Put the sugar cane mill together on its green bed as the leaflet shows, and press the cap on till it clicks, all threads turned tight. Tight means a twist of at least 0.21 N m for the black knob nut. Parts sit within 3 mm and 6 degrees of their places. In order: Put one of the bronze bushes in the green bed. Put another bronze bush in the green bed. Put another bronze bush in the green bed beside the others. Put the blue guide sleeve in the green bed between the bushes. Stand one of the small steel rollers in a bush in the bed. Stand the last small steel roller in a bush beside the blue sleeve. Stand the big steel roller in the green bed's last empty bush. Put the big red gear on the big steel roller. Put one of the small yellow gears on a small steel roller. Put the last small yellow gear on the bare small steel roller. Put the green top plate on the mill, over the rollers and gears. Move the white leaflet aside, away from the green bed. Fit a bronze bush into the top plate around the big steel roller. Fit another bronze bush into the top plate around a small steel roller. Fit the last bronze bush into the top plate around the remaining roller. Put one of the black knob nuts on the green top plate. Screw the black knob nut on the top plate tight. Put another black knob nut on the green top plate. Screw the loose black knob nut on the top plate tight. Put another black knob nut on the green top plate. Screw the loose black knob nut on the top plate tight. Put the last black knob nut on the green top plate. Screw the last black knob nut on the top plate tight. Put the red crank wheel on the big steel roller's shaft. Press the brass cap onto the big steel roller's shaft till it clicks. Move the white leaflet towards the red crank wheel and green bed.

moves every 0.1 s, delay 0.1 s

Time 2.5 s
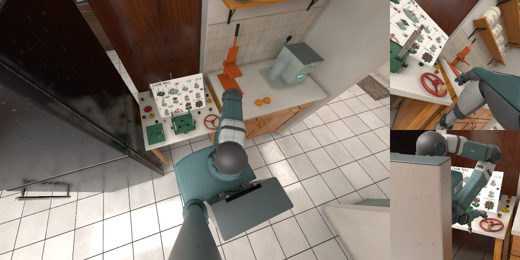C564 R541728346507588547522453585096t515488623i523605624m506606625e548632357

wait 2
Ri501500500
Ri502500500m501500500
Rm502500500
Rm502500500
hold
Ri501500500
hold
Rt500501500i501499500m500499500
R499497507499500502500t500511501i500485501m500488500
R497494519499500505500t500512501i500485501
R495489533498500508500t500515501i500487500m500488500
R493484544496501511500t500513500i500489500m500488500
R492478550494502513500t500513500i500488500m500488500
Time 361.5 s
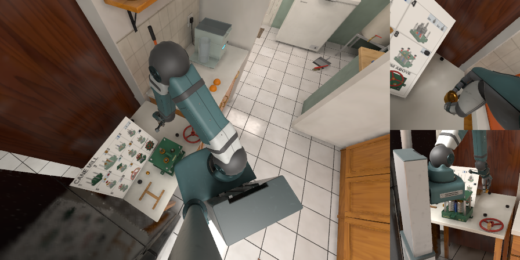C564 R445691353500600500428500569014t515526624i515566625m506545563e487553318

R520474478
R516479482499500499500
R509488490
hold
hold
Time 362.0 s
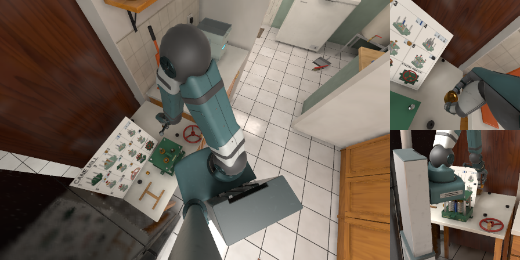C564 R454678343501600499427501569014t515526624i515566625m506545563e496542308

hold
B499500500
B491500500
B477500500
B461500500
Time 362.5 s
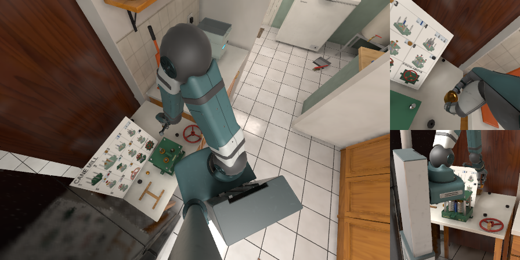C564 R454679342501600498427502569014t515526624i515566625m506545563e498542305

B450500500
B444500500
B445500500
B452500500
B465500501
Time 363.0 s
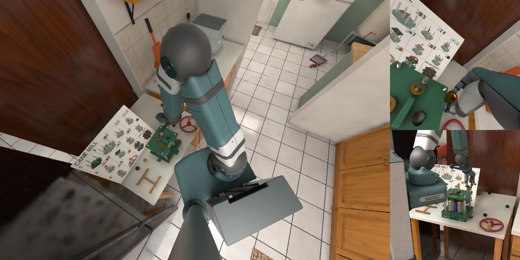C564 R454678343501600499427502569014t515526624i515566625m506545563e497541308

B482500501
hold
hold
hold
hold
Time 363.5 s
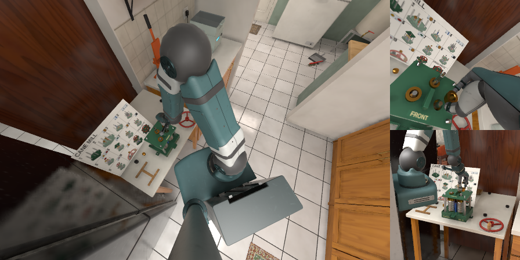C564 R454679343501600498427502569014t515526624i515566625m506545563e497542307

hold
R500500500
hold
hold
R502496493501499501500
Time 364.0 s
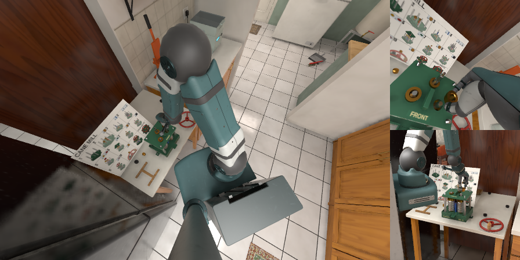C564 R454679343501600499427502569014t515526624i515566625m506545563e497541308

R504494488503498502500t500516496
R504499489503498502500
R502507493501499501500
R500510498
R499507500500500500500
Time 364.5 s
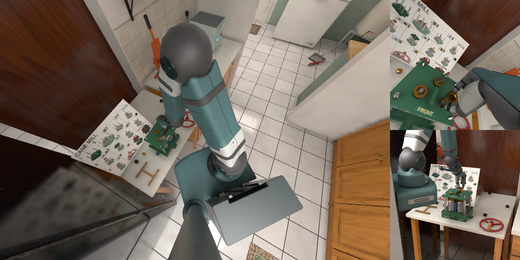C564 R455678339499600501426498567014t514526624i515566625m506545563e496541307

hold
hold
R501500500
hold
hold
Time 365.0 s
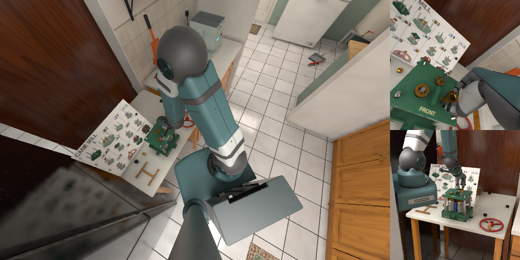C564 R455680339498600501426498567014t513526624i515566625m506545563e495542308

hold
hold
Rt503517496
hold
hold
R499501500
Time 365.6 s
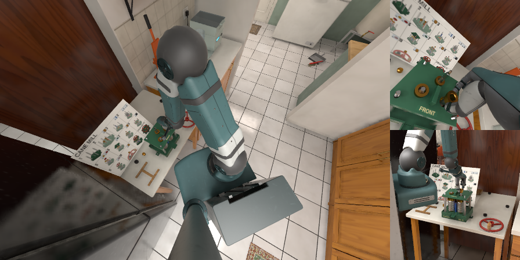C564 R455680339499600501426498567014t514526624i515566625m506545563e495542308

R498503500
R499506500
R499508500
R500508500
R500507500
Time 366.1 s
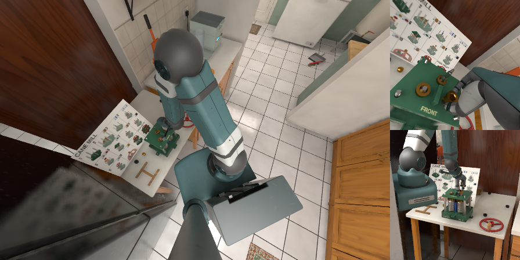C564 R454683339498600501426498567014t514526624i515566625m506545563e493544310

R500506500
R500504500
R500503500
R500503500
R500503499
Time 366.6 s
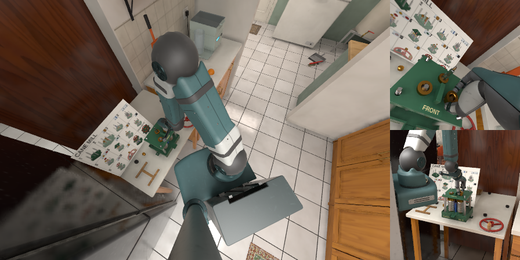C564 R454686339498600501426498567014t514526624i515566625m506545563e490547312

R500502499
R500502500
R500502500
hold
hold
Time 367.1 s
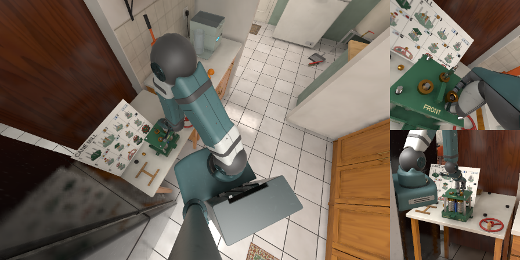C564 R454687339498600501426498567014t514526624i515566625m506545563e490548313

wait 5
R500501500
R500502500
R500503500
hold
R501502499
hold
hold
hold
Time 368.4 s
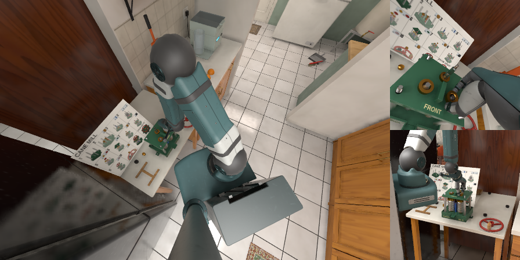C564 R455687339498600501426498567014t514527624i515567625m506545563e489548313

hold
R500501500t501508498i501491498
R500499500t500499500i500499500
Rt500498500i500502500
Rt500496500i500504500
R500496500t500494500i500507500m500500502
R500492500t501494500m500499506
R500488500t501497500m500498508
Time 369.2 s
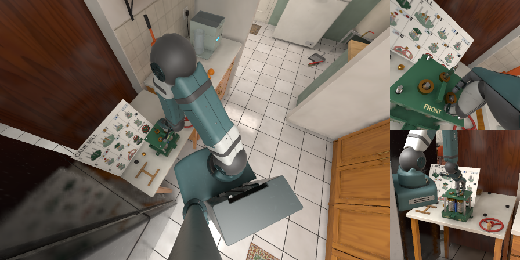C564 R455686339498600501426498567023t514521624i515573626m506545564e491547312

R501486499i501501500m500499508
R500486500
R500489500
R500494500m500500502
hold
